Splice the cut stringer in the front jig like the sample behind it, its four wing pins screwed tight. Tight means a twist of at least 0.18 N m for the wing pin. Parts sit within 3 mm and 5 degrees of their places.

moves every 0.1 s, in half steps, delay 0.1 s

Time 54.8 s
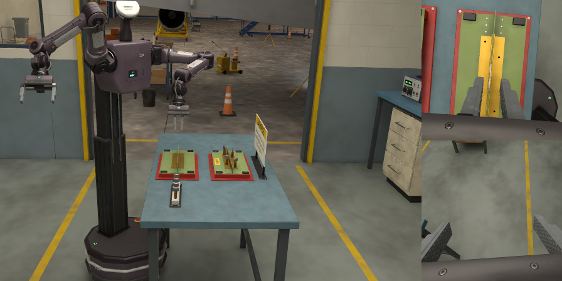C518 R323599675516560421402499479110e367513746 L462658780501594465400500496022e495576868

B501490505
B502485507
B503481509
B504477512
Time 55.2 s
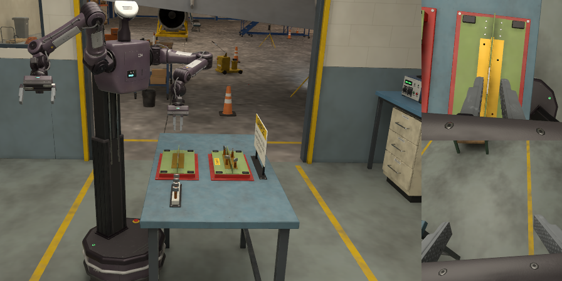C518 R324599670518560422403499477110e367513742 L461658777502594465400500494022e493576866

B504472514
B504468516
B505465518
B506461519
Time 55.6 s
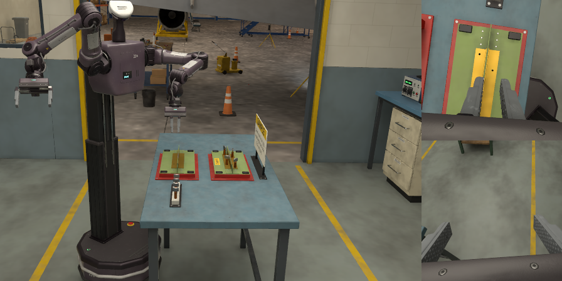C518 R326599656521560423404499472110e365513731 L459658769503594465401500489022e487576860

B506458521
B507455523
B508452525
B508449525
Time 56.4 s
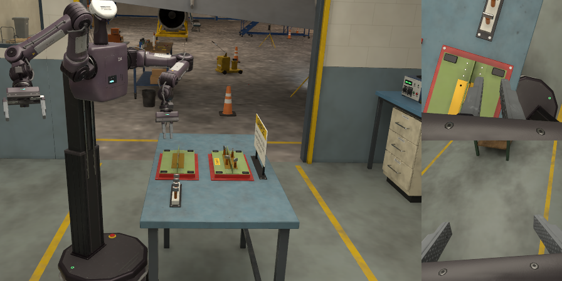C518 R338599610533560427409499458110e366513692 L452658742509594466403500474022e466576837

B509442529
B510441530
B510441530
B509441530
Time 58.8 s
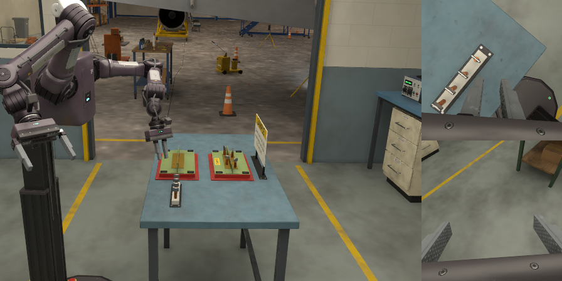C518 R397599509558560444431499427110e393513593 L453658674521594472420500440022e430576766

hold
hold
hold
hold
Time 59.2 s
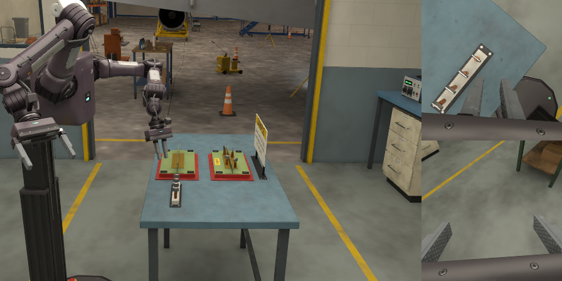C518 R397599510558560444431499427110e393513593 L453658675521594472420500440022e430576766

hold
hold
hold
L499500504500500500508
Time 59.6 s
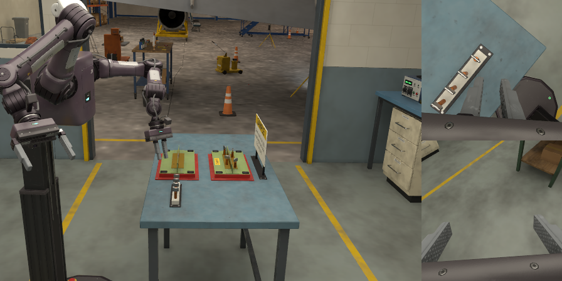C518 R396599510558560444431499427110e393513593 L453658674521594472420500440022e430576766

L502508511500494503500
L505516524501488506500
L508520533503480510500
L510522540502472514500
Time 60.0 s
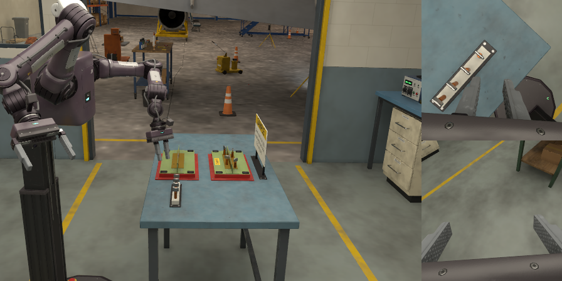C518 R397599510558560444431499427110e393513593 L454660678519595474424498435030e430577767

L512522544504468515500
L512522547505468514500
L514520545505468514500
L512520544505468514500
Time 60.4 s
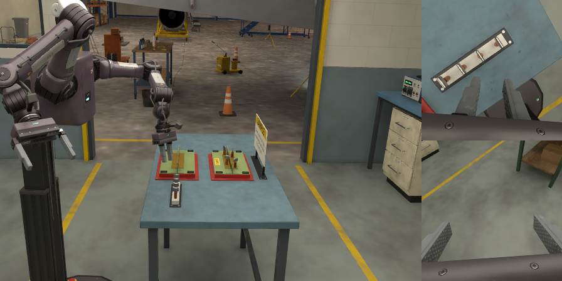C518 R397599510558560444431499427110e393513593 L457665687514597481442492419030e428579769

L512520544506468512500
L512520547507468510500
L514520545507466510500
L512522544507466510500
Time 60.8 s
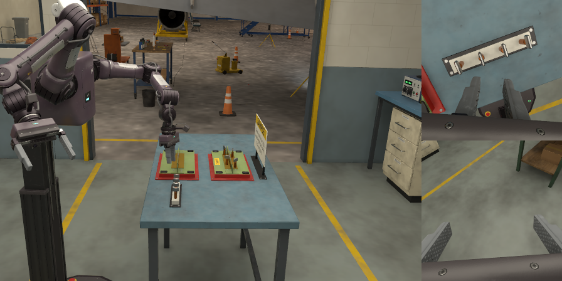C518 R397599510558560444431499427110e393513593 L460670697509599488466492406030e427581771

L510524543507468510500
L510526543508468509500
L510526537510468507500
L509528534508472506500
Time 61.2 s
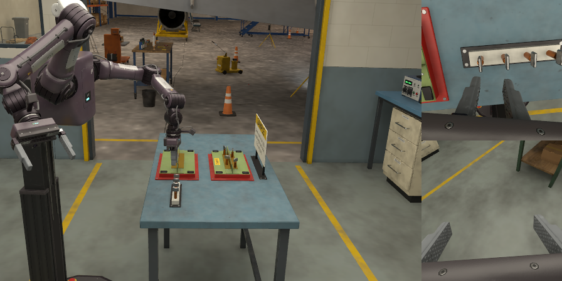C518 R397599510558560444431499427110e393513593 L463676706503600496491496400030e427583770

L508526529505482504500
L504522521503490502500
L500512513
hold
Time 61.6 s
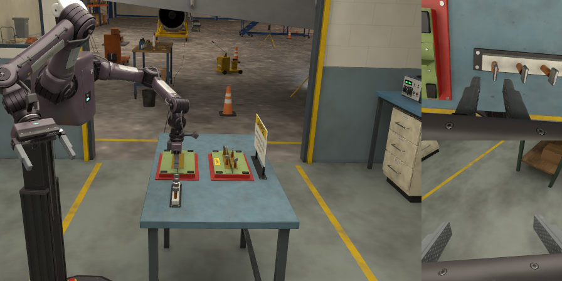C518 R397599510558560444431499427110e393513593 L465682711500600500504500400030e427586769

hold
hold
L500514497
L500530493
L498538493
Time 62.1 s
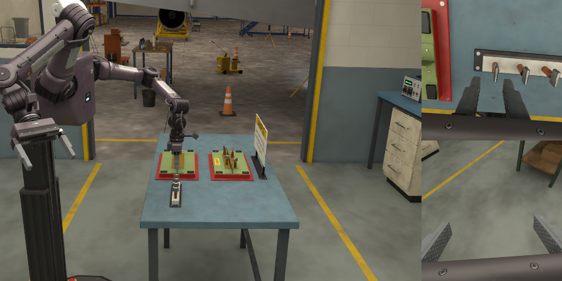C518 R396599510558560444431499427110e393513593 L465683711500600500504500400030e427587769

L498538496
L498532499
L499524502
hold
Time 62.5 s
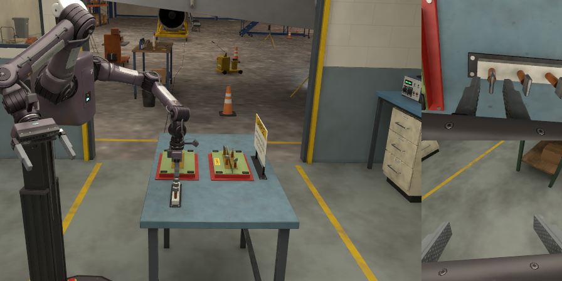C518 R397599510558560444431499427110e393513593 L465691709500600500504500400030e428591765

L497502500
hold
hold
L498498503500500500470
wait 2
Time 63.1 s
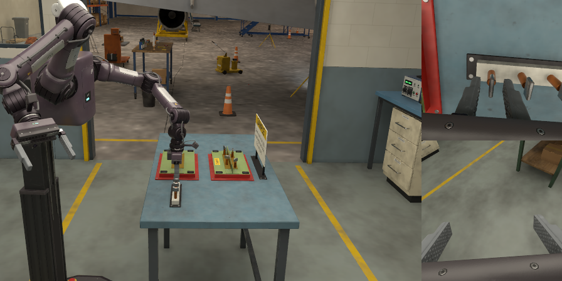C518 R397599510558560444431499427110e393513593 L465693709500600500504500400030e428592765

hold
hold
hold
L498496503
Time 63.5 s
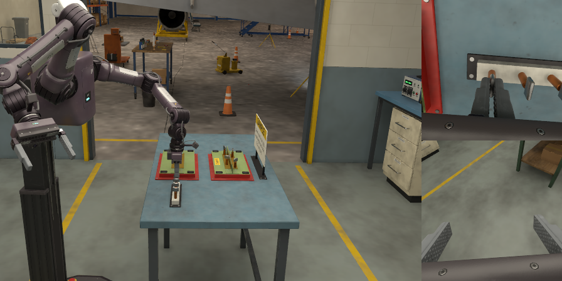C518 R397599510558560444431499427110e393513593 L465693709500600500504500400005e428592765

L498478506e502484504
L497460510498496499500e502478511
L495460524500482500500e495480524
L494468535500470500500
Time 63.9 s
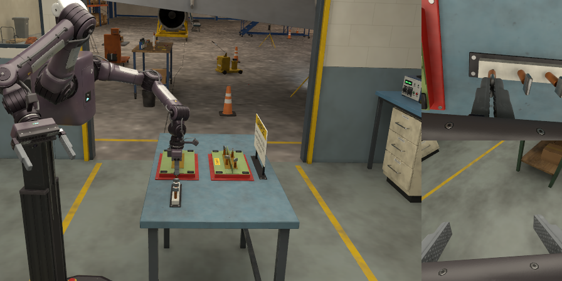C518 R397599509558560444431499427110e393513593 L465688710500600500505500400005e428589767

L494472541500464500500
L495476544500462500500
L495480544500464500500
L493482542500464500500
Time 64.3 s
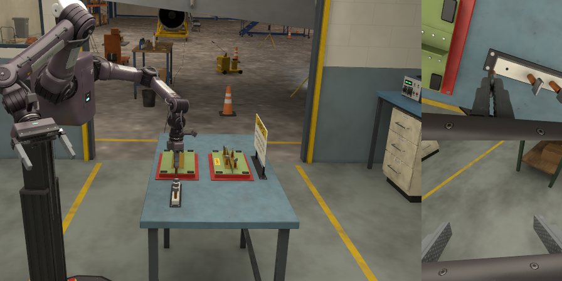C518 R397599510558560444431499427110e393513593 L464682719501600500531500405005e424587775

L493482542500462500500
L495482544500464500500
L495484546500464500500
L492486547500464500500
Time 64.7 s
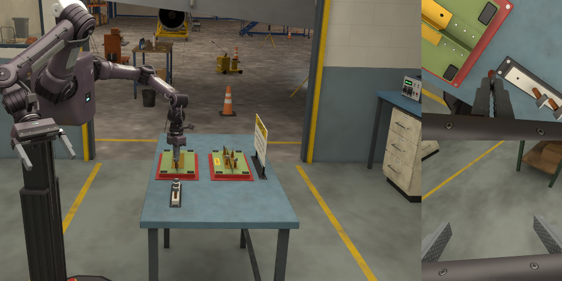C518 R397599510558560444431499427110e393513593 L464678728501600500556500417005e419585782

L494486545500464500500e482486524
L494488545500464500500e483480522
L494488545499464502500e484480521
L494488545499462502500
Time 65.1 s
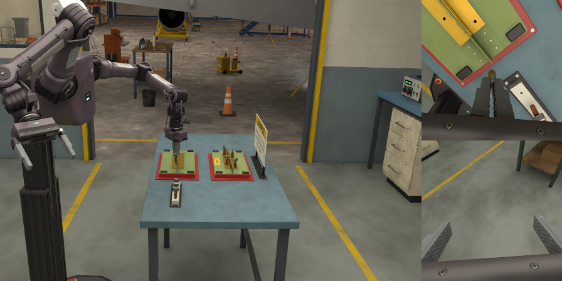C518 R397599510558560444431499427110e393513593 L462675738501600500577499437005e414583789

L494488545500462500500
L492490547500464500500
L494492545500464500500
L494492545500464500500
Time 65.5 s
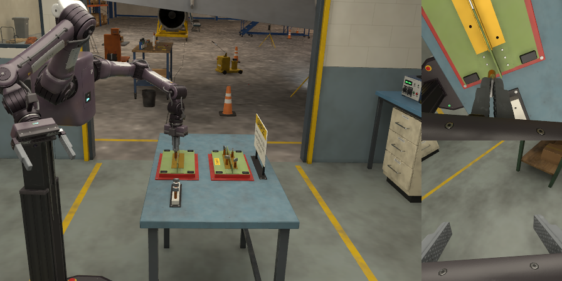C518 R397599510558560444431499427110e393514593 L461673748500600500592500461005e409581794

L495492546500464500500
L495492546500464500500
L494494545500464500500
L494496545500464500500
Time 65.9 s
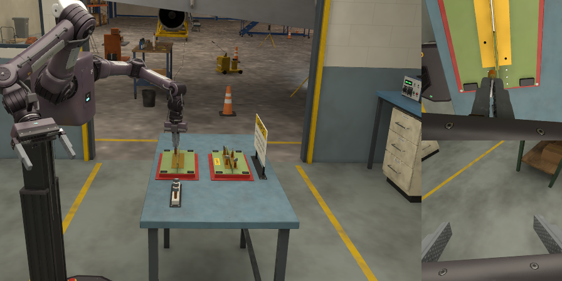C518 R397599510558560444431499427110e393514593 L461672758500600500599500489005e403580798

L492496547500462500500
L492496547500464500500
L494498545500464500500
L494500545500464500500
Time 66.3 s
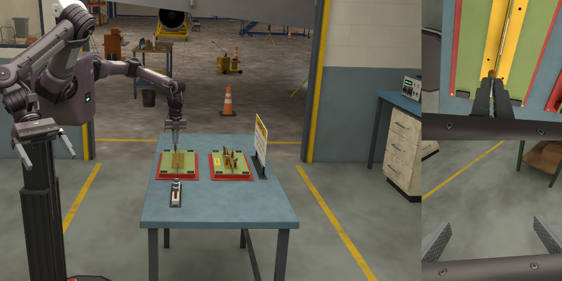C518 R397599510558560444431499427110e393514593 L459671768500600499598500517005e397580802

L494500545500464500500
L494502545500462500500
L494504545500462500500
L494504545501464498500
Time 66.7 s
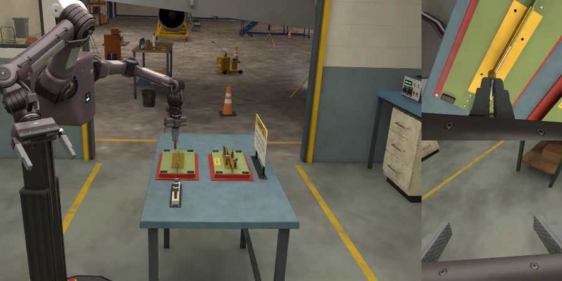C518 R397599510558560444431499427110e393514593 L458672778500600499589500545005e393580804

L494506545501464498500
L494508545500464500500
L495510544500464500500e496496502
L496512542500464500500
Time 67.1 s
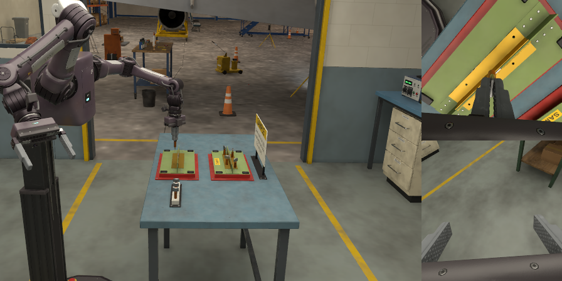C518 R397599510558560444431499427110e393514593 L457673789500600500573500568005e389580806

L494516541500464500500
L493520540500464500500
L494518538500464500500
L493520532500468500500
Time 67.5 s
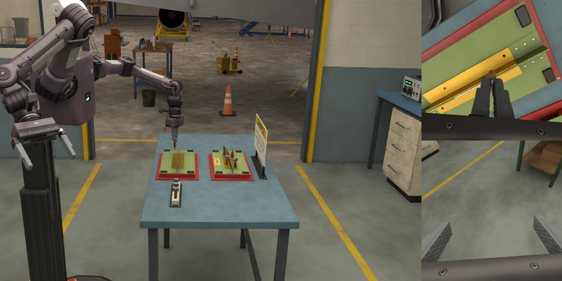C518 R397599510558560444431499427110e393513593 L456678799500600500548500588005e388580806

L495520526501480498500
L496520522501490498500
L497514510500496500500
L499506502
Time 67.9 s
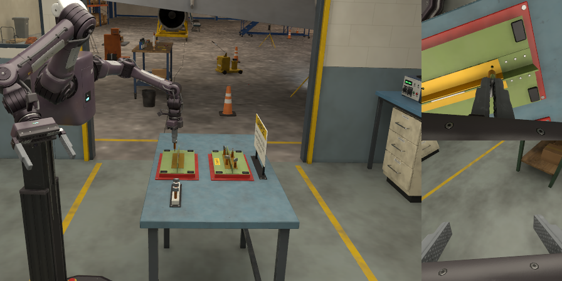C518 R397599510558560444431499427110e393513593 L456682804501600500535500593005e388581806

L498502499
hold
hold
hold
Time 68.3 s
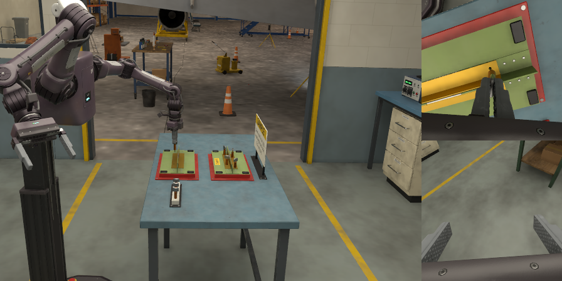C518 R397599510558560444431499427110e393513593 L456683805500600500535500594005e389582806

hold
hold
L498498496
hold
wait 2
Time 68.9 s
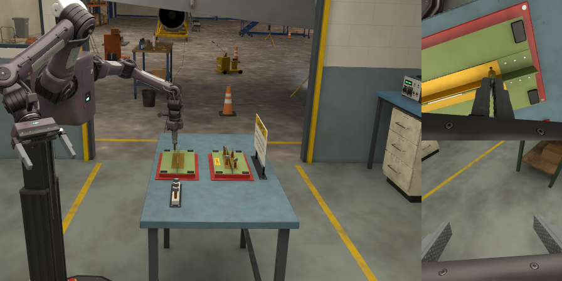C518 R397599510558560444431499427110e393513593 L456683804500600500535500594005e389582806

L497504498
L498512496
L500516497
L500514500
L497514500
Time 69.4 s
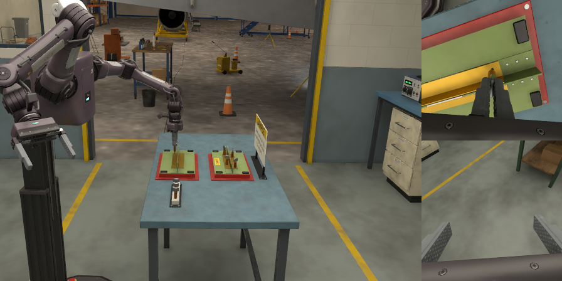C518 R397599510558560444431499427110e393513593 L456686804500600500535500594005e390583805

L496514499
L497510500500500500500
L498506499500506500500
L497504498500546500500
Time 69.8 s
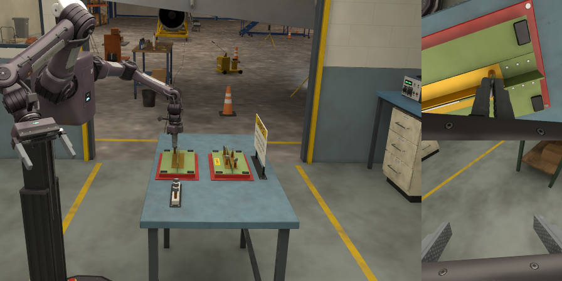C518 R397599510558560444431499427110e393513593 L456689804500600500535500594005e390584805

L498504499500588500500
L497504498500604500500
L497504498500608500500
L497504498500610500500
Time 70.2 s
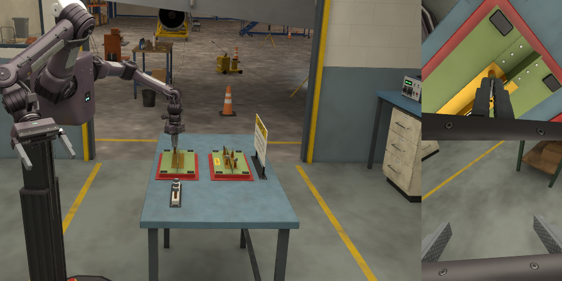C518 R396599510558560444431499427110e393513593 L456689804500600500578500562005e391583805

L497504498500608500500
L497504498500608500500e512492497
L497504498500610500500
L497504498500610500500
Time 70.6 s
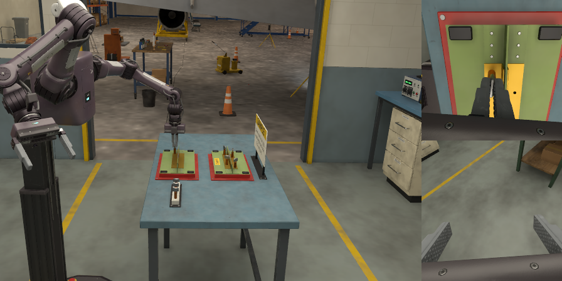C518 R396599510558560444431499427110e393514593 L456689804500600500599500485005e392582804

L496504499500608500500
L496504499500608500500
L496504499500610500500
L496504499500610500500e511488496
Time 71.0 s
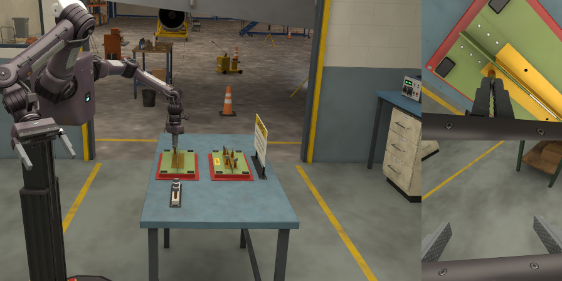C518 R397599510558560444431499427110e393514593 L456689804500600500556500417005e393580804

L496504499500608500500
L496504499500608500500
L496504499500610500500
L496504499500610500500
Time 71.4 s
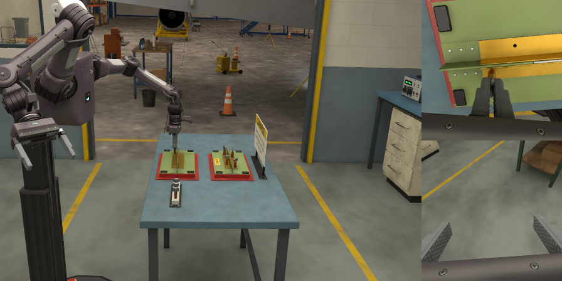C518 R396599510558560444431499427110e393513593 L456689804500600500466500406005e394578804

L496504499500608500500
L496504499500608500500e512486494
L496504499500602500500
L497504500500564500500
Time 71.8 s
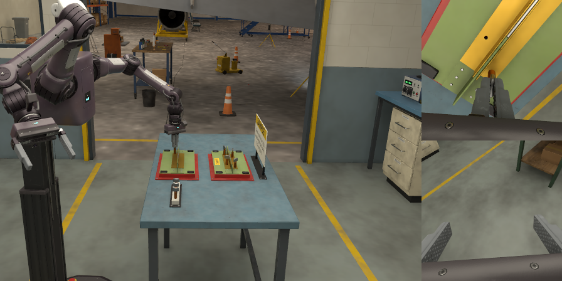C518 R396599510558560444431499427110e393513593 L456689804500600500408500460005e396575803

hold
hold
hold
L497504500500502500530
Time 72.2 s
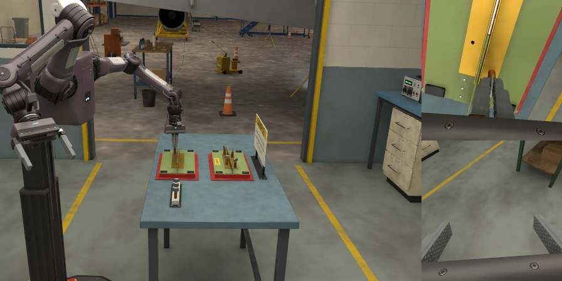C518 R396599510558560444431499427110e393513593 L456689804500600500403500477005e396575803

hold
hold
hold
hold
